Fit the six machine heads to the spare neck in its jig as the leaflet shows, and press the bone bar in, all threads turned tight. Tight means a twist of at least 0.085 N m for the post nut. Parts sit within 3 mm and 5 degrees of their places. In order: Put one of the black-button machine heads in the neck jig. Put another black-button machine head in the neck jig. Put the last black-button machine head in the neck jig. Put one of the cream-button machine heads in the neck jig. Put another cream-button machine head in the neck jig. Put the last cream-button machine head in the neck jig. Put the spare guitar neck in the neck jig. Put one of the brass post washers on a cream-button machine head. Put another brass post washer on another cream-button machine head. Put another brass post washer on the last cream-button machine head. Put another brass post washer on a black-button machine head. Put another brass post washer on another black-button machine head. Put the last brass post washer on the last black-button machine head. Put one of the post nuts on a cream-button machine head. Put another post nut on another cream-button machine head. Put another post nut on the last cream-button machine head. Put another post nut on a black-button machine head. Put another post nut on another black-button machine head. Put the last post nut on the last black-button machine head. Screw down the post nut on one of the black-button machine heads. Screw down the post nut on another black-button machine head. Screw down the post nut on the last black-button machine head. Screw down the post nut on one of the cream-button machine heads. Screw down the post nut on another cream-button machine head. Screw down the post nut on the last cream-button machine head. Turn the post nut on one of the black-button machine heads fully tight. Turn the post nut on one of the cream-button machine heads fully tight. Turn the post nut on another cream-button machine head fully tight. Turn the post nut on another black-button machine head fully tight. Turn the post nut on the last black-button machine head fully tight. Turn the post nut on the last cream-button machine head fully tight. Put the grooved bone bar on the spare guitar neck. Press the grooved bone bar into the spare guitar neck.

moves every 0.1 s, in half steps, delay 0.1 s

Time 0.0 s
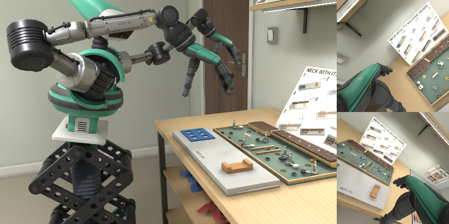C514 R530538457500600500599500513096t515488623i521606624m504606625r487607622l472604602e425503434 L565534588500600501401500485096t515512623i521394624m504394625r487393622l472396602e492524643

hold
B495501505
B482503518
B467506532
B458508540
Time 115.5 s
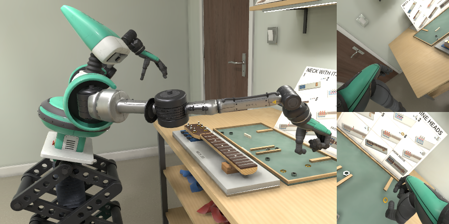C514 R611596474500600501594500533014t518527606i517567607m507543574r490540566l479539560e506553470 L484551633500600501404500473096t515512623i521394624m504394625r487393622l472396602e415547682

hold
R500504500
R500512500
R500524500
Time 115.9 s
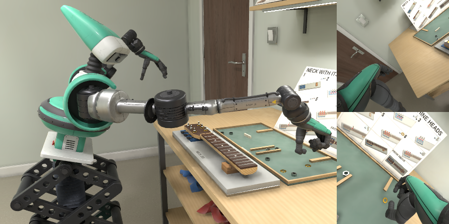C514 R611596474500600501594499533014t518527606i517567607m507543574r490540566l479539560e506553470 L484551633500600501404500473096t515512623i521394624m504394625r487393622l472396602e415547682

R500534500
R500542500
R500540500t500503500i500498500
R500530500t500505500i500496500
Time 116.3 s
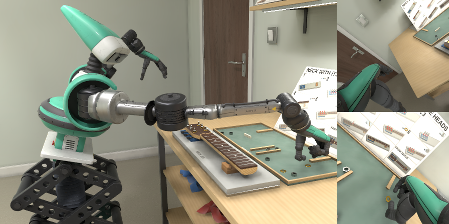C514 R611602474500600501594499533014t518527606i517567607m507543574r490540566l479539560e506556470 L484551633500600501404500473096t515512623i521394624m504394625r487393622l472396602e415547682

R500518500i500496500
R500508500i501496500
Ri501495500
Rt500501500
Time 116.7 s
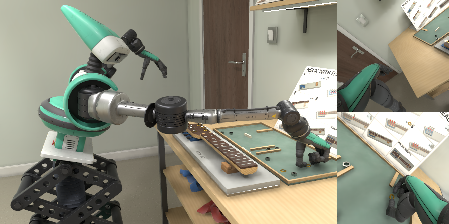C514 R611607474501600501594499533007t518532606i518563607m507543574r490540566l479539560e506558470 L484551633500600501404500473096t515512623i521394624m504394625r487393622l472396602e415547682

Rt500502500i500496500
Rt500503500i500496500
Rt500500499i500499499
Rt501503498i501497498m500500497r500500497l500500498
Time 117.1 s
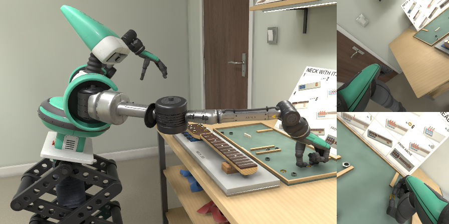C514 R611606474501600501594499533004t517532607i518560608m507543574r490540566l479539560e506558470 L484551633500600501404500473096t515512623i521394624m504394625r487393622l472396602e415547682

hold
R500496500t500504498i500496499m500500497r500500497l500500497
R498490500m500500497r500500497
R498484500m500500497r500500497l501500498
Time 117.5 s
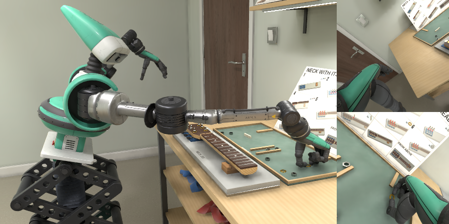C514 R611606474501600501594499533004t518532606i518560608m507543571r490540563l479539557e506558470 L484551632500600501404500473096t515512623i521394624m504394625r487393622l472396602e415547682

R500478500m500500497r500500497l501501498
R500470500
R493452505i501495497m500500497r500501498l500500498e499474488
R483426512500498500500e486464471
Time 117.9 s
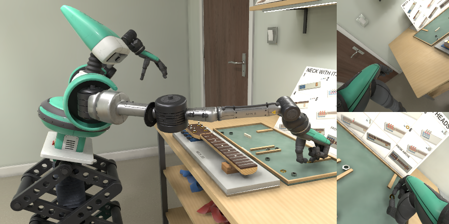C514 R611602474501600501594499533004t518533606i518560608m507544567r490540560l479540555e505555469 L484551633500600501404500473096t515512623i521394624m504394625r487393622l472396602e415547682

R465416527500494500500m500501498l500501498
R441428548500488500500r499501499
R420454567500486502500
R403478579500484502500
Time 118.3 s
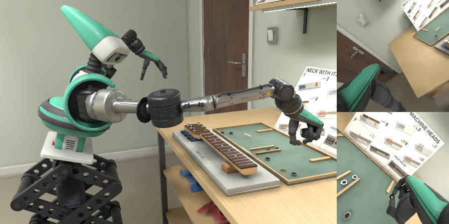C514 R605588479501600500593499537004t518533607i518560608m507544565r490541558l479541553e500551461 L484551633500600501404500473096t515512623i521394624m504394625r487393622l472396602e415548682

R396494586500482502500
R392500590500480502500
R392502590502480502500
R392502590502480502500e466498470
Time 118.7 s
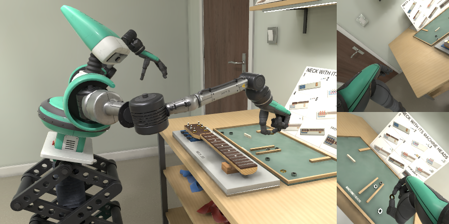C514 R583585498501600499587499549005t518533607i518560608m507544565r490542558l479541552e488552447 L484551632500600501404500473096t515512623i521394624m504394625r487393622l472396602e415548682

R394500590502480502500e473494479
R394500590500482502500
R394498590500482502500
R392502590500480502500
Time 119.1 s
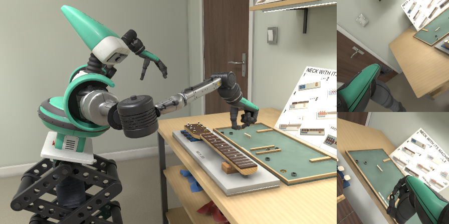C514 R565585514502600500581499558005t518533607i518560608m507544565r490542558l479541552e483551444 L484551633500600501404500473096t515512623i521394624m504394625r487393622l472396602e415547682

R394500590500480502500
R394500590500480502500
R398500587500482502500
R403500581502484502500e520490516
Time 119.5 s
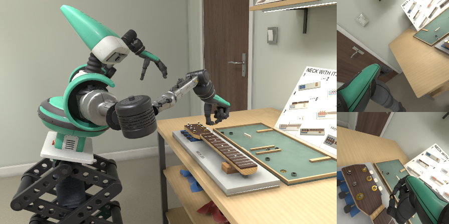C514 R544586532501600499573499568005t518533607i518560608m507544565r490542558l479541552e483551444 L484551633500600501404500473096t515512623i521394624m504394625r487393622l472396602e415547682

R420502568502486502500
R442506550500488502500
R466512531
R483520512
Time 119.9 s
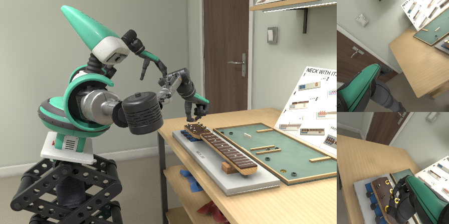C514 R528586546501600500566500575005t518533607i518560608m507544565r490542558l479541552e487550447 L484551633500600501404500473096t515512623i521394624m504394625r487393622l472396602e415548682

R494518503
hold
R500502500
hold
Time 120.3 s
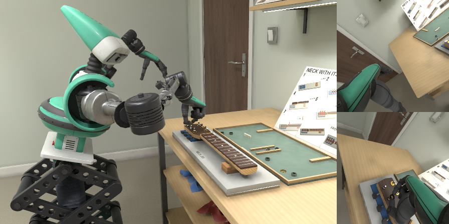C514 R526589547500600500565500576005t518533607i518560608m507544565r490542558l479541552e488550448 L484551632500600501404500473096t515512623i521394624m504394625r487393622l472396602e415548682

hold
R500502500
R500504500
R500506500
R500506502
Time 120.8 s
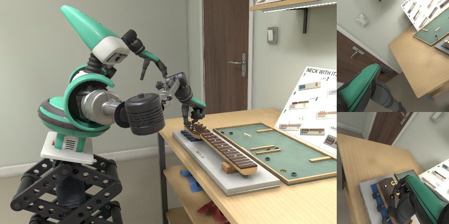C514 R526590548500600500565500576005t518533607i518560608m507544565r490542558l479541552e488551448 L484551632500600501404500473096t515512623i521394624m504394625r487393622l472396602e415548682

R500508500
R500508500
R498508500
R498508500
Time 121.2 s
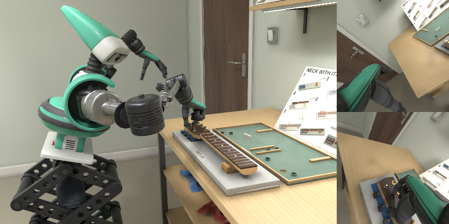C514 R526592548500600500565500576005t518533607i518560608m507544565r490542558l479541552e488551448 L484551633500600501404500473096t515512623i521394624m504394625r487393622l472396602e415548682

R498508500
R500508500
R500508500
R500508500t500502499i501496498r500501499
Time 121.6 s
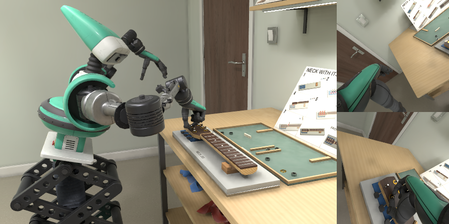C514 R526594548500600500565500576005t518533607i518560608m507544565r490542558l479541552e488552447 L484551633500600501404500473096t515512623i521394624m504394625r487393622l472396602e415548682

R500506500t500501500i500499500r500501500
R500504500t500499500i500501500r500499500
Rt500498500i500502500r500499500
Rt500497500i500503500
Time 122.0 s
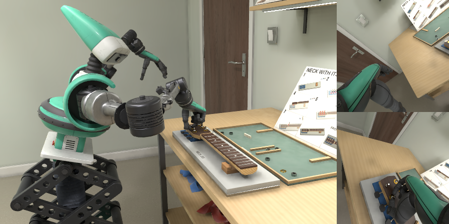C514 R526595548500600500565500576006t518532607i518560608m507544565r490541558l479541552e488552447 L484551633500600501404500473096t515512623i521394624m504394625r487393622l472396602e415548682

Rt500496500i499505500m500499504r500500502l500499502
Rt500498500m500500506r500498503l500500503
Rm500499507r500499506l500499503
hold
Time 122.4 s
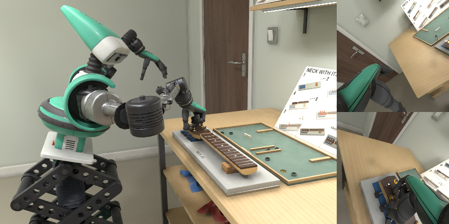C514 R526595548500600500565500576011t518528607i517565608m507544570r490540560l478541555e488552447 L484551633500600501404500473096t515512623i521394624m504394625r487393622l472396602e415548682

Rm499500503l500500502
R498492500r500500502l500500502
R498480500r500500502
R502464498m500500501l500500502
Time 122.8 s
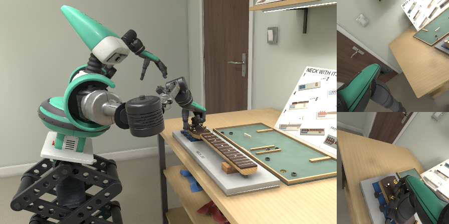C514 R526593548500600500565500576011t518529607i517566608m506544573r490540565l478540557e488552447 L484551632500600501404500473096t515512623i521394624m504394625r487393622l472396602e415548682

R505454493500504500500
R516458480502512500500t500498500i500502500
R531476458500522500500l501499501
R552492435500536500500
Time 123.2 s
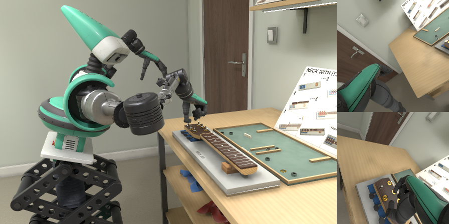C514 R528586545501600501569499572012t518528607i517567608m506543574r490540566l478540559e488550447 L484551633500600501404500473096t515512623i521394624m504394625r487393622l472396602e415548682

R568500415500548500500
R578502401500554500500
R582504397500558500500
R584508397500560500500e480498486
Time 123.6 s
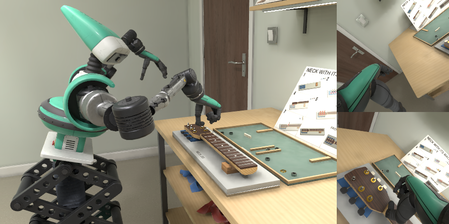C514 R541586528500600501589500546014t518527607i517568608m506543574r490540566l479539559e481551442 L484551632500600501404500473096t515512623i521394624m504394625r487393622l472396602e415548682

R584512397500560500500
R584514395498558498500
R582518395498558498500
R584520395498560498500
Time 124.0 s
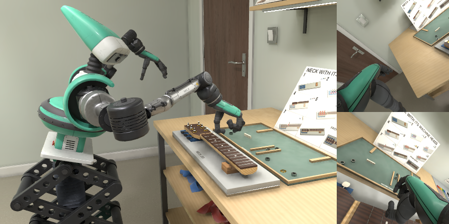C514 R557589507500600501600500507014t518527607i517568608m506543574r490540566l479539559e478551440 L484551633500600501404500473096t515512623i521394624m504394625r487393622l472396602e415548682

R584522397500560500500
R584522397500560500500
R584520397498558498500e531496522
R578516401498556498500
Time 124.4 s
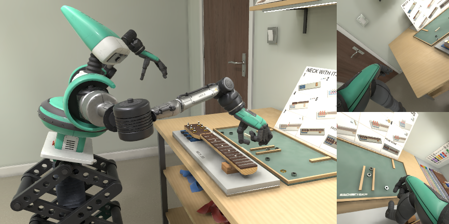C514 R574593485500600502594501466014t518527607i517568608m506543574r490540566l479539559e481553442 L484551632500600501404500473096t515512623i521394624m504394625r487393622l472396602e415548682

R572510412498550498500
R556510431498540498500
R541506455498528498500
R523502475498516498500
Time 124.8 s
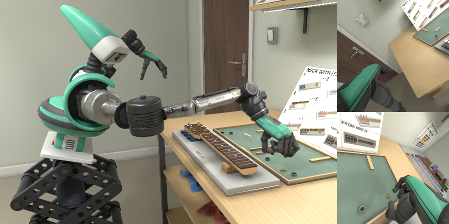C514 R586595469500600501579501438014t518527607i517568608m506543574r490540566l479539559e488552448 L484551632500600501404500473096t515512623i521394624m504394625r487393622l472396602e415547682

hold
hold
hold
R500500500
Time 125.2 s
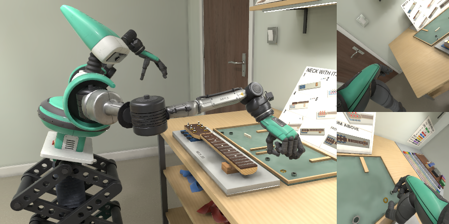C514 R588595467501600500576500435014t518527607i517568608m506543574r490540566l479539559e490552450 L484551633500600501404500473096t515512623i521394624m504394625r487393622l472396602e415547682

R500502500
R500506500
R500512500
R500524498
R500534498
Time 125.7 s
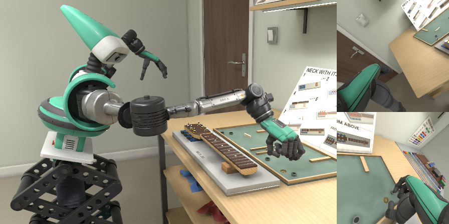C514 R588597467501600500576500435014t518527607i517568608m506543574r490540566l479539559e490553449 L484551633500600501404500473096t515512623i521394624m504394625r487393622l472396602e415547682

R500540498
R500540500t500503500i500497500
R500530500t500505500i501494500
R500520500
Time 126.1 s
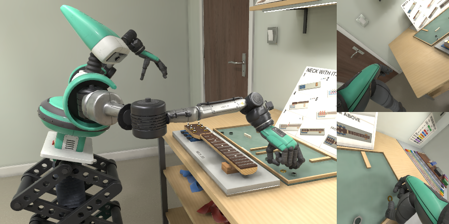C514 R589604466501600500576500435013t518527607i517567608m506543574r490540566l479539559e490555449 L484551632500600501404500473096t515512623i521394624m504394625r487393622l472396602e415547682

Ri501494500
Ri500494500
Rt500501500i500495500
Rt500501500
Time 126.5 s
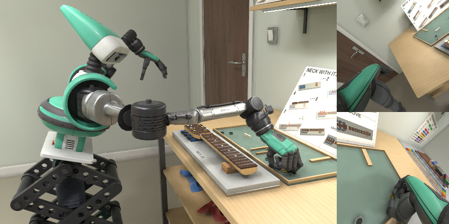C514 R589606466501600500576499435005t518532607i518560608m506543574r490540566l479539559e490555450 L484551633500600501404500473096t515512623i521394624m504394625r487393622l472396602e415547682

Rt500501498i500498498m500500499
Rt501503498i501497498m500500497r500500497l500500497
Rt500503498
Rt500504498i501495498m500500497r500500497
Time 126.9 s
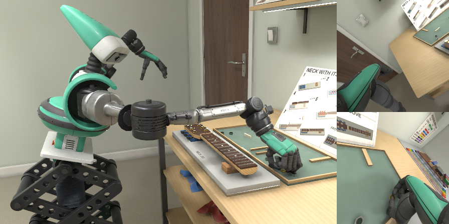C514 R589606466501600500576499435005t518532607i518559608m506544572r490540564l479539558e490555450 L484551633500600501404500473096t515512623i521394624m504394625r487393622l472396602e415547682

R500498500m500500497r500500497l501501498
R500492500m500500497l501501498
R500486500m500500497r500500497l500501498
R500478500
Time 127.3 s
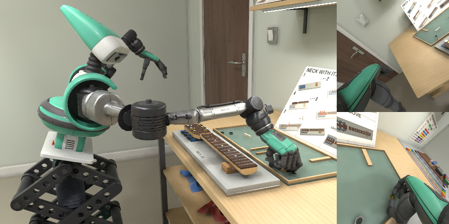C514 R589606466501600500576500435004t518532607i518559608m506544568r490540561l479540555e490555450 L484551633500600501404500473096t515512623i521394624m504394625r487393622l472396602e415547682

R500470500m500500497r500501498l500500498e498486498
R495450507
R488426516500498502500
R472416536500496500500m500501499r500501499l500501499
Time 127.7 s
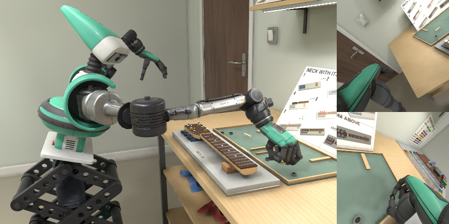C514 R588598467501600500576500435004t518532607i518559608m506544565r490541559l479540553e490553449 L484551632500600501404500473096t515512623i521394624m504394625r487393622l472396602e415548682

R455428558500494500500
R438454582500490500500
R428478598500488502500r499501499
R421496607500488502500e496492497
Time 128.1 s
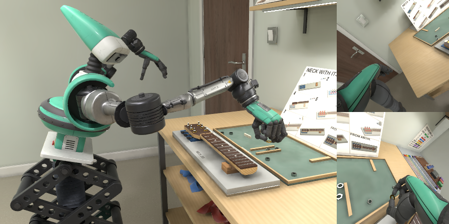C514 R579586480501600500579499439005t518532607i518559608m506545565r490541558l478541552e489550448 L484551632500600501404500473096t515512623i521394624m504394625r487393622l472396602e415548682

R417502609500488502500
R415500611500488502500
R415502611500488502500
R417502611502488502500
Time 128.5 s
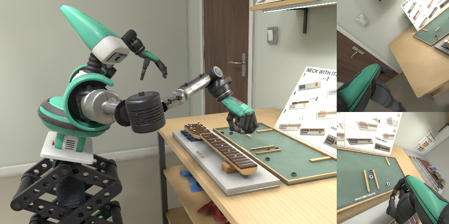C514 R561585504501600500584499446005t518532607i518559608m506545565r490542557l478542552e490549449 L484551632500600501404500473096t515512623i521394624m504394625r487393622l472396602e415547682

R417502611500486502500e532490532
R417500611500486502500e540486545
R417500611500488502500e545486555
R417500611502488502500e549490566
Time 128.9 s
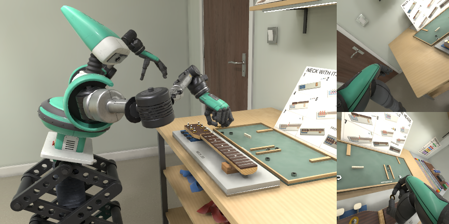C514 R547586523501600500588499453005t518532607i518559608m506545565r490542557l478542552e495548454 L484551632500600501404500473096t515512623i521394624m504394625r487393622l472396602e416548682

R417502611500488502500e547476573
R419502607500486502500e540454582
R426498600500488502500e531434583
R438504580500490502500e519438574
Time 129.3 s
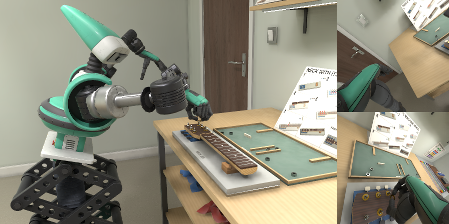C514 R531586545501600500592499461005t518532607i518559608m506545565r490542557l478542552e504543468 L484551633500600501404500473096t515512623i521394624m504394625r487393622l472396602e415547682

R455506558500494502500e509446559
R474512533e504466536
R488518516
R497518504
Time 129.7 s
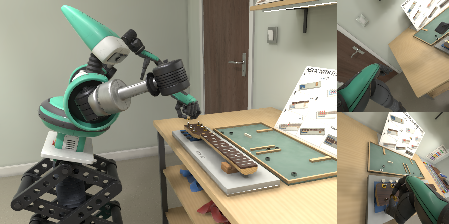C514 R523588556500600500593500464005t518532607i518559608m506545565r490542557l478542552e507532481 L484551633500600501404500473096t515512623i521394624m504394625r487393622l472396602e415548682

hold
hold
hold
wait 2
R500502500
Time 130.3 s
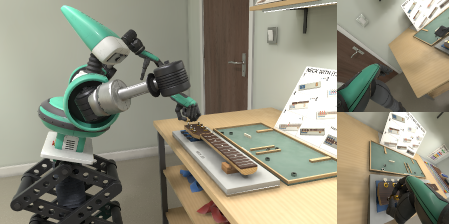C514 R523589557500600500593500464005t518532607i518559608m506545565r490542557l478542552e507533481 L484551633500600501404500473096t515512623i521394624m504394625r487393622l472396602e415548682

R500504502
R500506502
R500506502
R498508500t499503498i501494497
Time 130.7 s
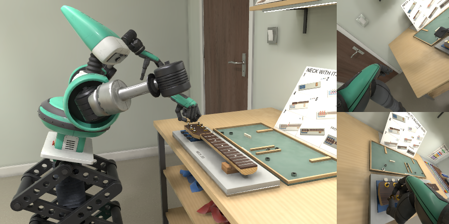C514 R523590557500600500593500464005t518532607i518559608m506545565r490542557l478542552e507533482 L484551633500600501404500473096t515512623i521394624m504394625r487393622l472396602e415548682

R498508500
R500510500
R500508500
R500508500
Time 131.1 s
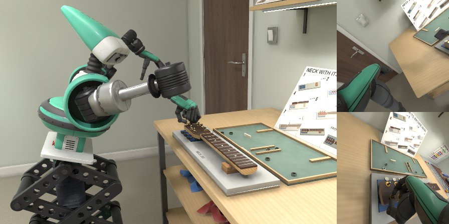C514 R523593557500600500593500464005t518532607i518559608m506545565r490542557l478542552e508534482 L484551633500600501404500473096t515512623i521394624m504394625r487393622l472396602e415548682

R500506500
R500506498
R500506498t499502498i500495498
R498506500t500501499i500498499
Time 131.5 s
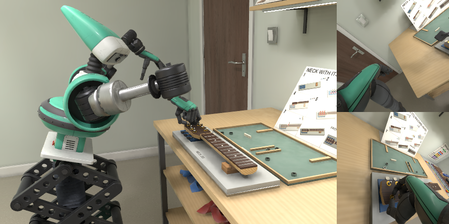C514 R523594557500600500593500464005t518532607i518559608m506545565r490542557l478542552e508535482 L484551633500600501404500473096t515512623i521394624m504394625r487393622l472396602e415548682

R500506500t500499500i500501500
Rt500498500
Rt500497500i500502500
Rt500496500i500506500m500499503r500500502l500499502
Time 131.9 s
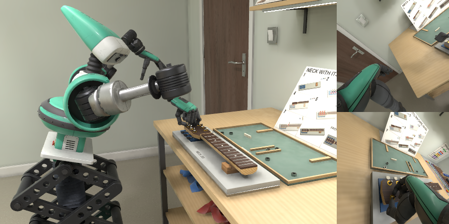C514 R523595557500600500593500464006t518531607i518560608m506545565r490542557l478542552e508535482 L484551633500600501404500473096t515512623i521394624m504394625r487393622l472396602e415548682

Rt500498500m500500506l500498504
Rm500499507r500499506l500500503
Ri499501500m500500506l501499504
Rr500500503l501499503
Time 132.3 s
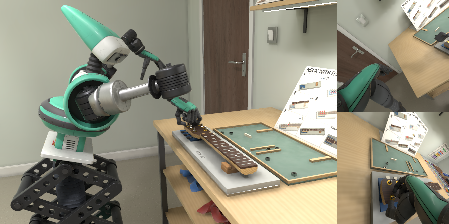C514 R523595557500600500593500464011t518528607i518566608m506543572r490541563l478540556e508535482 L484551633500600501404500473096t515512623i521394624m504394625r487393622l472396602e415548682

R498492500m500500502r500500502l501499503
R498476500r500500502
R502462498m500500501
R505452491r500499501l500500501
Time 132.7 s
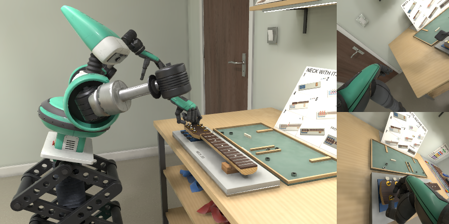C514 R523592557500600500593500464011t518528607i517566608m506543574r490541565l479539559e508535482 L484551633500600501404500473096t515512623i521394624m504394625r487393622l472396602e415548682

R517460476t500499500r500499501e482484472
R531478456500498500500
R550494431
R567500409
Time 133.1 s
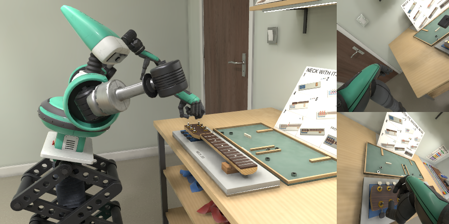C514 R528586549500600500594500465012t518528607i517566608m506543574r490540566l478539560e504533472 L484551633500600501404500473096t515512623i521394624m504394625r487393622l472396602e415548682

R577500394
R583502387e446530408
R583506387e444528420
R583508387e445528432
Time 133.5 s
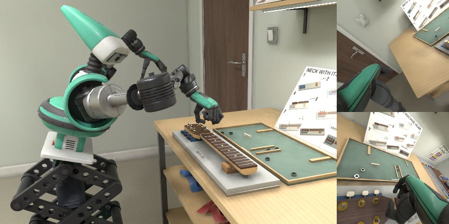C514 R544586527500600501594501465012t518527607i517566608m506543574r490540566l478539560e493539454 L484551632500600501404500473096t515512623i521394624m504394625r487393622l472396602e415547682

R582510385e451530444
R584512385e456528457
R585516387e464524466
R585518387
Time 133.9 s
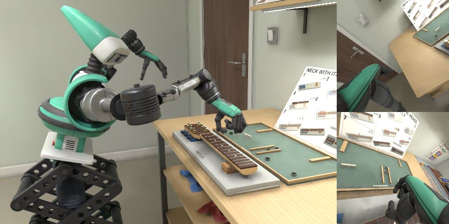C514 R559589506499600501594501465012t518527607i517566608m506543574r490540566l478539560e486544446 L484551632500600501404500473096t515512623i521394624m504394625r487393622l472396602e415548682

R585520387
R585520387
R585518387
R585514387
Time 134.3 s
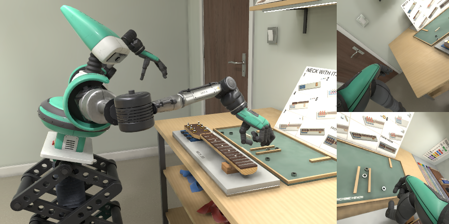C514 R577593480499600501594501465012t518527607i517566608m506543574r490540566l478539560e482548443 L484551632500600501404500473096t515512623i521394624m504394625r487393622l472396602e415548682

R580512395e513496510
R571508408
R556504431
R537502455
